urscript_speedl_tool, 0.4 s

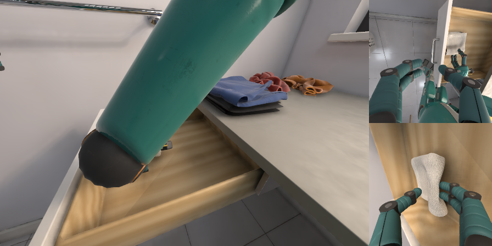R -138 264 270, -25 67 70, 23 75 -63, 35, tips 0 -26 145, 12 26 147, -12 25 147. L -360 25 229, 19 98 7, 92 -20 33, 32, tips 0 25 146, 12 -24 146, -12 -24 147. Base. Head 14 32. Camera 977, 0 52 85, 100 0 0

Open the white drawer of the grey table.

speedl(in_tool([0.010, -0.012, -0.149, -0.09, 0.00, 0.18]), a=5) # right
rq_move(185) # right
set_thumb([0.000, 0.000, 0.000]) # right
set_index([0.000, 0.000, 0.000]) # right
set_middle([0.000, 0.000, 0.000]) # right
speedl(in_tool([0.000, 0.000, 0.000, 0.00, 0.00, 0.00]), a=5) # left
rq_move(190) # left
set_thumb([0.000, 0.000, 0.000]) # left
set_index([0.000, 0.000, 0.000]) # left
set_middle([0.000, 0.000, 0.000]) # left
set_base([0.000, 0.000, 0.000])
set_head([0.00, 0.00])
